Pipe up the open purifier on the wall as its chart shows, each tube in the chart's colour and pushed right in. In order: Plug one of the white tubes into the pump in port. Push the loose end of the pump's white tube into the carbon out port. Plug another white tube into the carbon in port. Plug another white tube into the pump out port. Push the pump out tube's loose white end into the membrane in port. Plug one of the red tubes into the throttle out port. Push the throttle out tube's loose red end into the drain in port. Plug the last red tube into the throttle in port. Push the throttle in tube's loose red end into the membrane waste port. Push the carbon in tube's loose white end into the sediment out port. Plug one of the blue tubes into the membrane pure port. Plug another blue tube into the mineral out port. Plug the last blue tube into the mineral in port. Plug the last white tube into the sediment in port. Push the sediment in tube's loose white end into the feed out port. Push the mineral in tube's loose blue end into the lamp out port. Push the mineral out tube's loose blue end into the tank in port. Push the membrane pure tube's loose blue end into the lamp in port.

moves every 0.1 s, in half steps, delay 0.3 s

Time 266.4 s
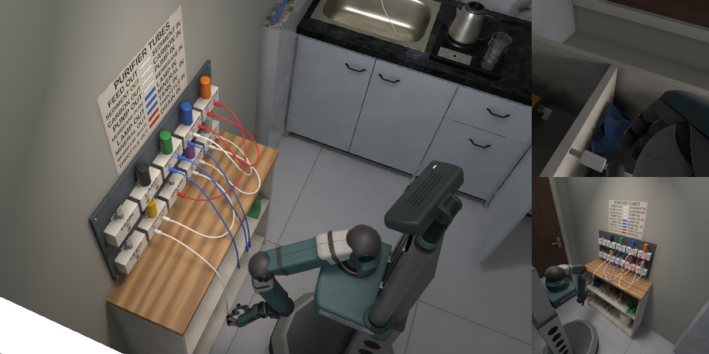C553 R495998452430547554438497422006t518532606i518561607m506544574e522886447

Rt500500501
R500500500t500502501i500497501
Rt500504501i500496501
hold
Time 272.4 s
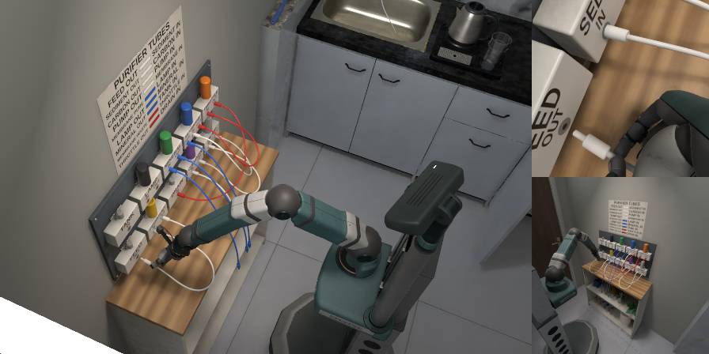C553 R429903451428553456519577561000t518538607i519552608m507545563e531797452

hold
R498500501
R494500502
R491502505
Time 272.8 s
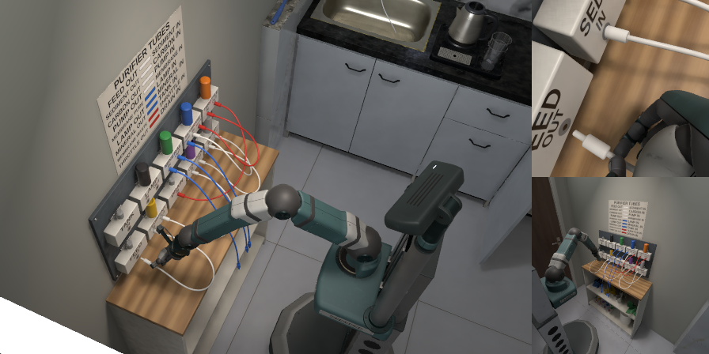C553 R429903451428553456519577561000t518538607i519552608m507545563e532797452

R489500506
R489500506
R491500505
R492500506
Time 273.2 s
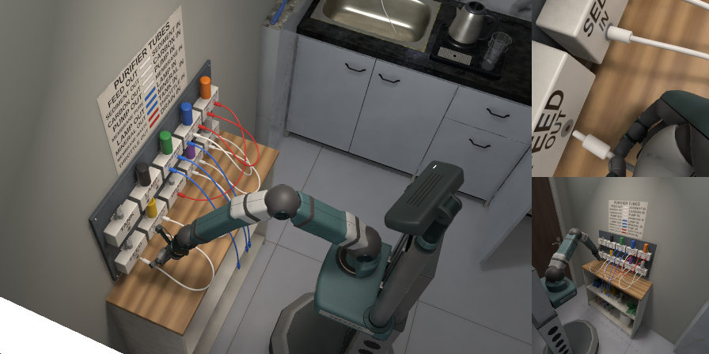C553 R428903451428553456519577561000t518538607i519552608m507545563e531798452

R495500509
R497498510
R496498508500500500500
R492498506
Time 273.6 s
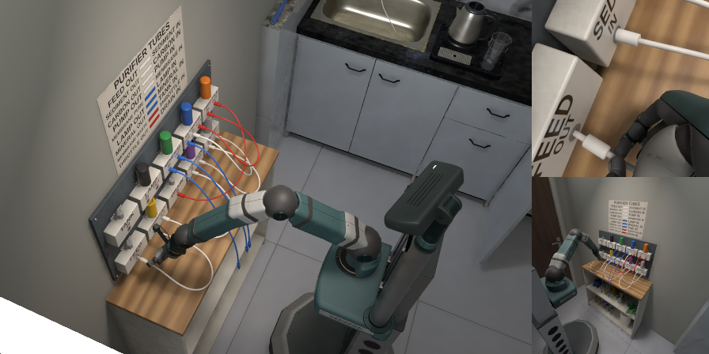C553 R426903452428553456519577561000t518538607i519552608m507545563e530800452

hold
hold
Rt502515491i503487491
R491498502t502516490i503486490
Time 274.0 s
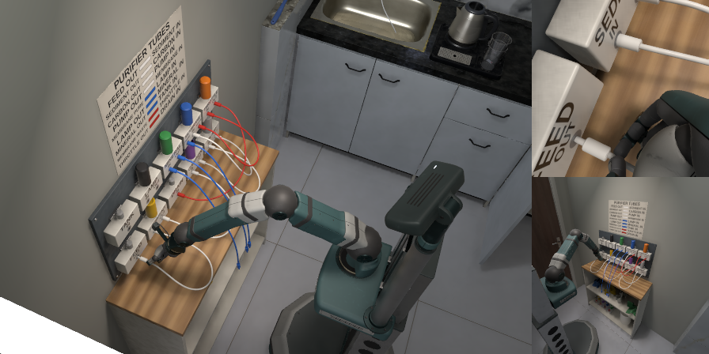C553 R425903454428554456519576562000t518538607i519552608m507545563e530800453

R490498503
R485498504
R482498504
R482500504500500500500
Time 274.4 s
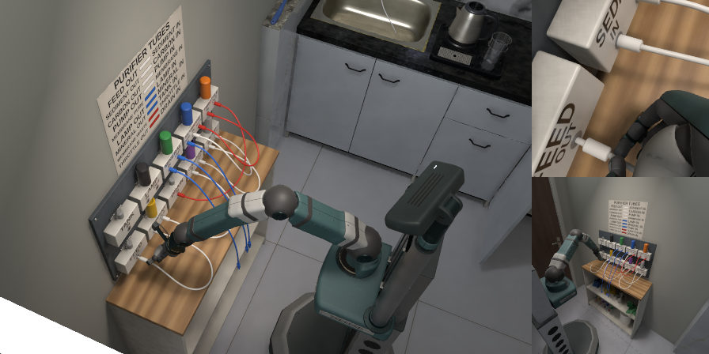C553 R425903454428554456519576562000t518538607i519552608m507545563e529800453

R482498504
R479496506
R477498506
R474496505
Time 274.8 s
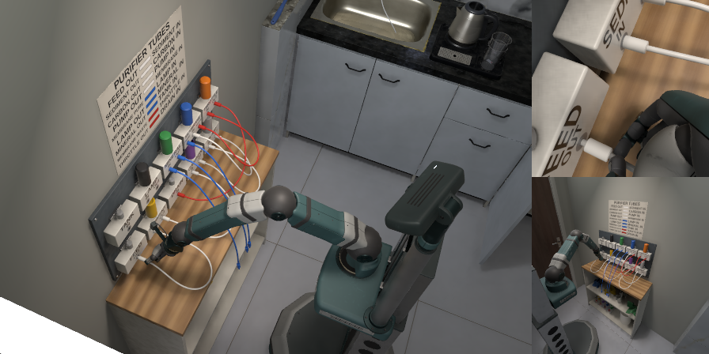C553 R424903454428554456520576562000t518538606i519552608m507545563e529801453

R472496507
R472496507
hold
hold
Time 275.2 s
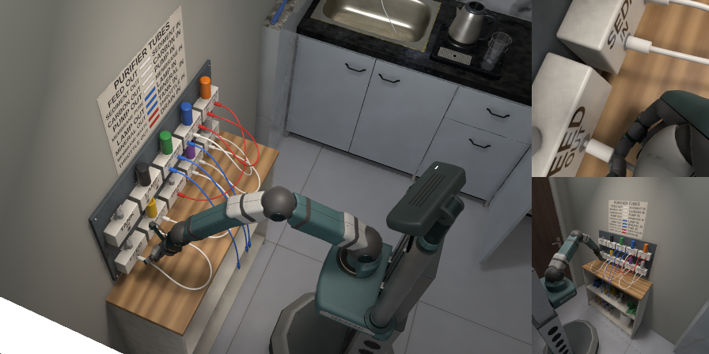C553 R423903455428554457520576562000t518538606i519552607m507545563e528803454

R486498501t502515492i503487492
R493498501t501508496i501495496m500499504
R501498502t500498499i499505499m500499506
R508492504t500495500i499509500m499499509
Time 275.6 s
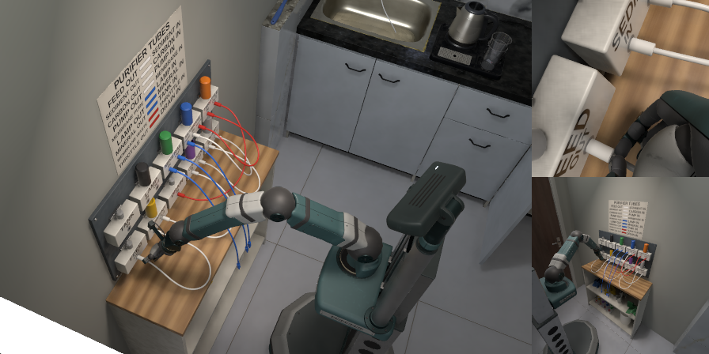C553 R422903455428554457520576562000t518538606i519552607m507545563e528803454

R517486512502498499500t501494501i499509501
R530480512503494498500t500494501i499507501m500500505
R547472504512478496500t500495501i499505501m500500502
R560472496521460491500t500497500m500500502
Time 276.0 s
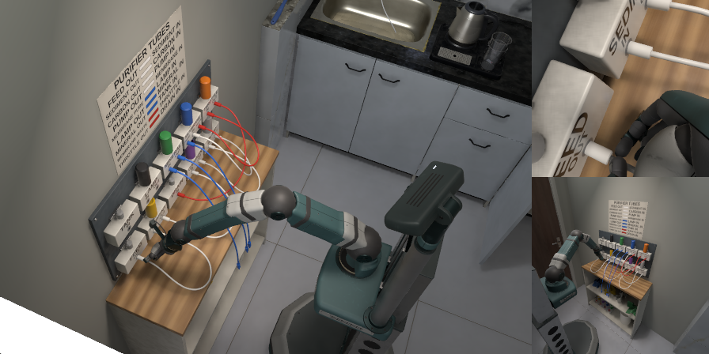C553 R423902456427553457519576562000t517536605i519556606m507544569e529801454

R567472491524448489500
R567474488526444487500
R564474488524444489500
R564476488524442489500
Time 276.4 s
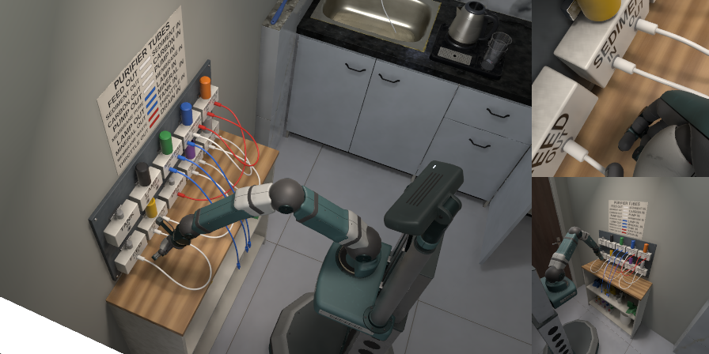C553 R433897457436560451511570571009t518530607i518564608m506543573e535793455

R566478487523442490500
R569482487523442490500
R571488490523440490500
R576494493521440491500
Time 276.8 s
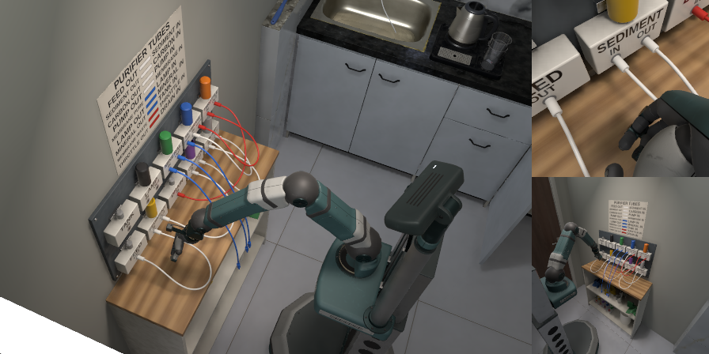C553 R448892454464574443484555582010t518530606i517565608m506543574e544784455

R583504499522442493500
R591514502521442494500
R600528508521442494500
R605540514522442496500
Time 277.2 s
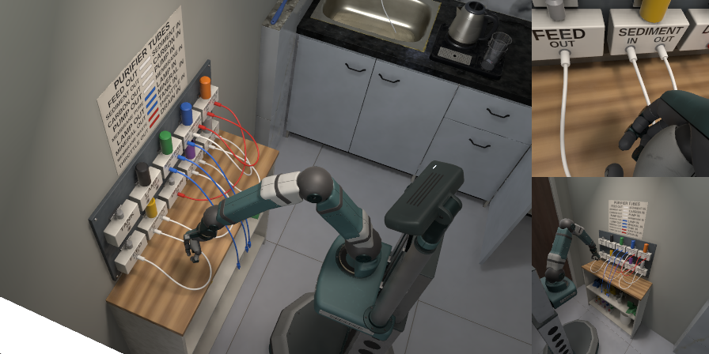C553 R465890453494585447452544576010t518530606i517565608m506543574e553778454

R609550519522444498500
R610558523522446498500
R599562526523444500500
R585566524526442500500
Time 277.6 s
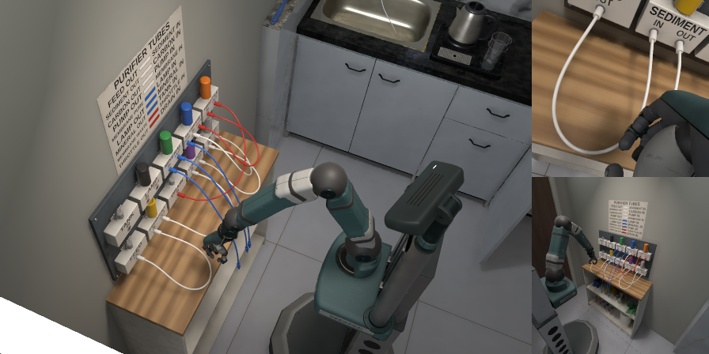C553 R487896455517592463424536555010t518530606i517565608m506543574e561773454

R568570525526442500500
R551570526527442502500
R534570527528444503500
R521570527528444503500
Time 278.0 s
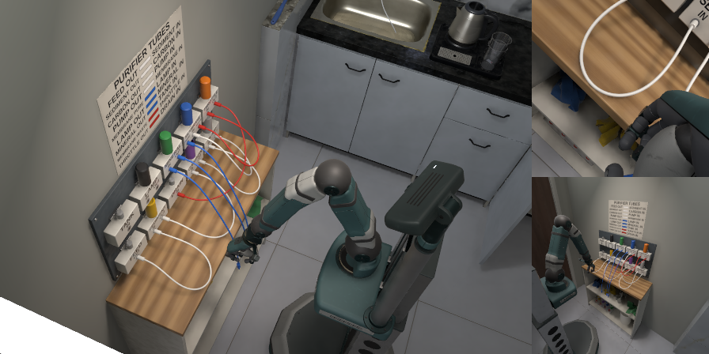C553 R508909461526596489407528525010t518530606i517565608m506543574e562773456

R510570525529444505500
R501572524529444505500
R496572524532446508500
R493574523533450512500
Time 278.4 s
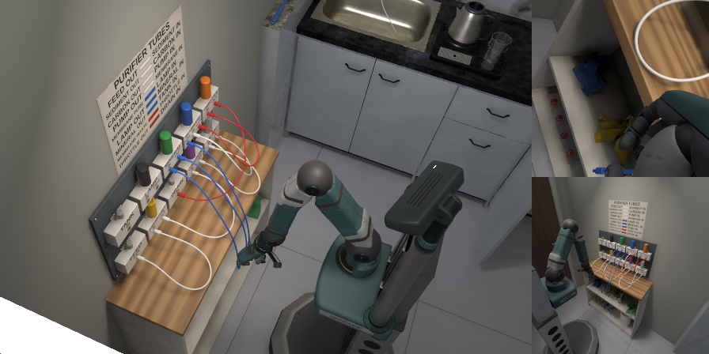C553 R516924468522596519404524489010t518530606i517565608m506543574e550780461

R493578521534456521500
R491580517538462532500
R487578513536472543500
R486574508532480551500
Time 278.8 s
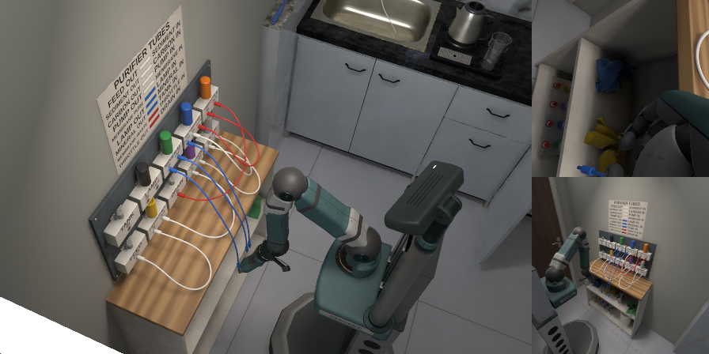C553 R515940474503589546413525458010t518530606i517565608m506543574e534796465

R488570507530486555500
R490564503529490553500
R496540501517494535500
hold
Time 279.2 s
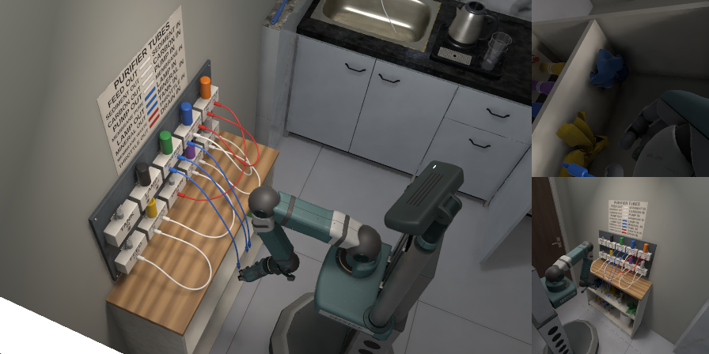C553 R511956478469570564418514445010t518530606i517565608m506543574e519830470

R497502500
hold
R495502504500500500500t500502500i500499500
R485506522499506496500t500504498i501496498m500500499
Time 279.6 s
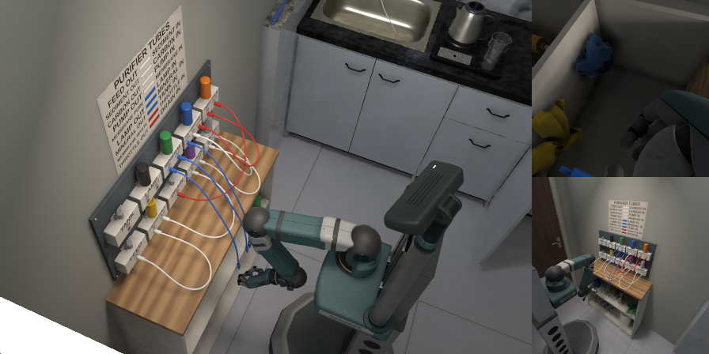C553 R509964479450550571418500442010t518530606i517565608m506543574e517855470

R471512541497510492500t500503500i501496500m500500501
R470512546497512492500t500504498i501495498m500500499
R475508543498510494500t500500501i500499501m500500501
R478506537498508497500t500503499i500496498m500500499
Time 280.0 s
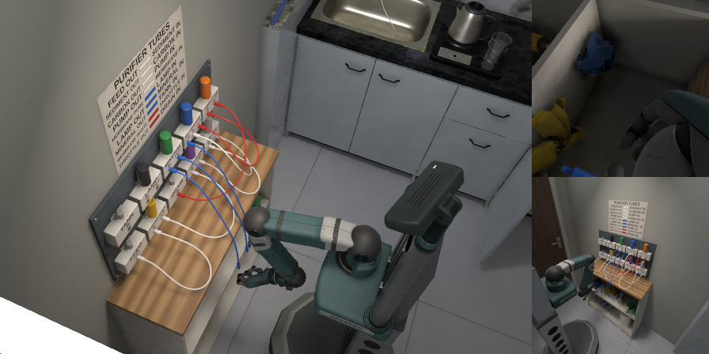C553 R508965481452551571418501443008t518531606i518564608m506543574e517855471

R482504532499508498500t500498501i500501501m500500501
R491500517t500499501
R497498505
hold
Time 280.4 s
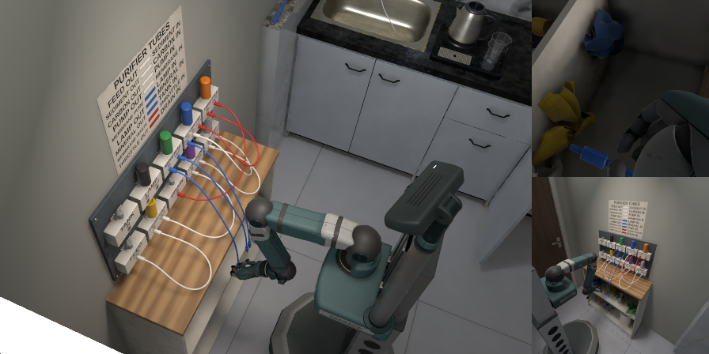C553 R502967490459554574414504450003t518534606i518560607m506543574e518851477

Rt500505500i500495500
hold
Ri500495500
Ri501495500
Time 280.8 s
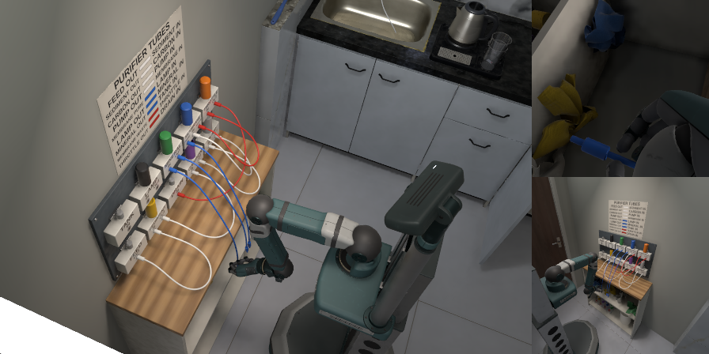C553 R501967492461554574413504451004t518533607i519561608m506543575e519850478

Ri501495500
Rt500502499i501495499
Rt500503499i501494498
Rt500505499
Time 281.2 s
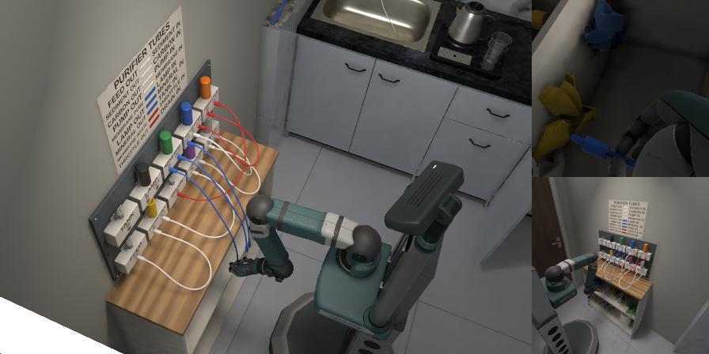C553 R501967492461554574413504451000t518537607i519556608m506543575e519850478

Rt500503498i500496498m500500499
Rt500509495i501492495m500500497
Rt501514491i502487491
Ri503487491m500500497
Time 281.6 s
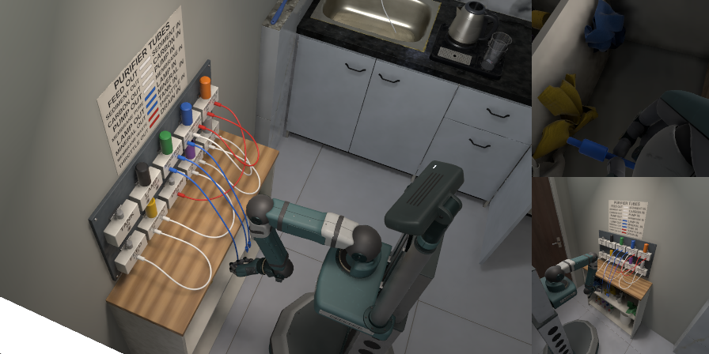C553 R501967492461554574413504451000t518537607i519553609m506543575e519850478

Rm500500497
Rm500500497
Rm500500497
Rm500500497
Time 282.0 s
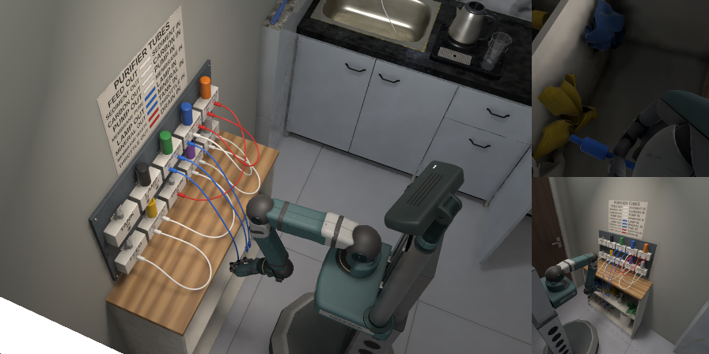C553 R501967492461554574413504451000t518537607i519553608m506543572e519850478

Rm500500497
R502494496496502498500m500500497
R507462474477506493500m500500497
R514428450455514487500m500500497
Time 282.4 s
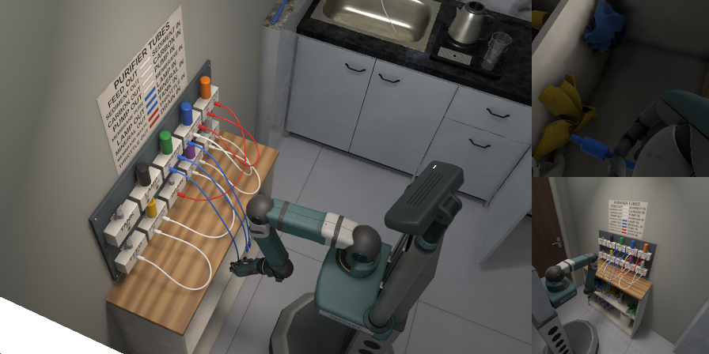C553 R501967492461554574413504451000t518537607i519553608m506544568e519850478

R517412441445522482500m500501498
R514410443444526480500
R509414447445530482500m500501499
R506416449449534484500
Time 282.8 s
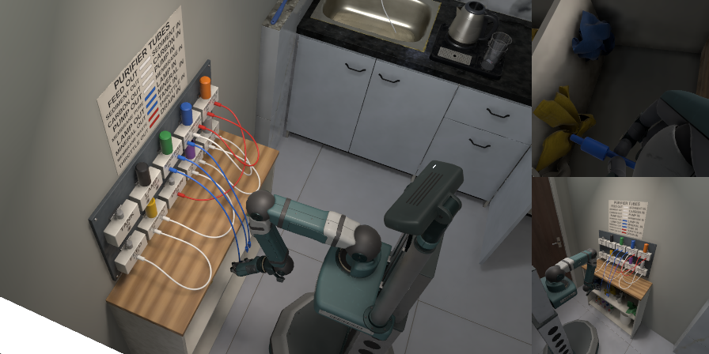C553 R503960486467568566411500455000t518537607i519553608m506544564e519837475

R503418455451538483500
R501418456454540483500
R501418456457542481500
R501418456458544479500
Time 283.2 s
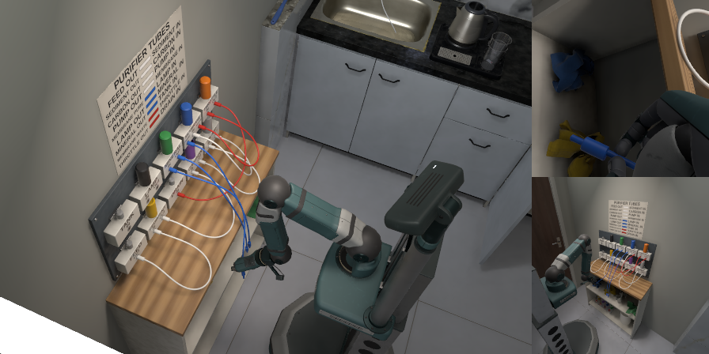C553 R506942474489592538403499476000t518537607i519553608m506545563e528805467

R499416460462548481500
R494414464465550482500
R491412472468552485500
R488410479470554488500
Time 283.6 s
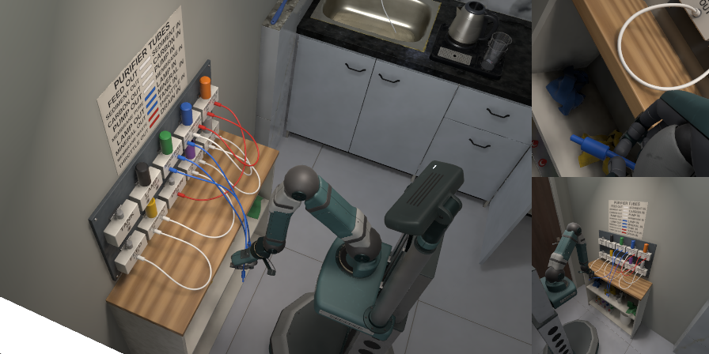C553 R507925464510599507401509506000t518537607i519553608m506545563e546783459

R486408488473556491500
R483404498475558494500
R476402509478558497500
R472402517478558502500
